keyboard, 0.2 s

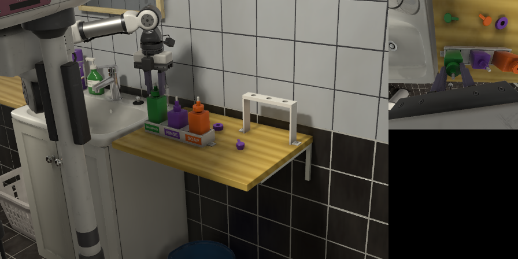R -145 511 1544, 1 100 0, 91 0 -41, 31. Base. Camera 1363, -2 39 92, 100 5 0

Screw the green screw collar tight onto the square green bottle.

> w1 e18 x31
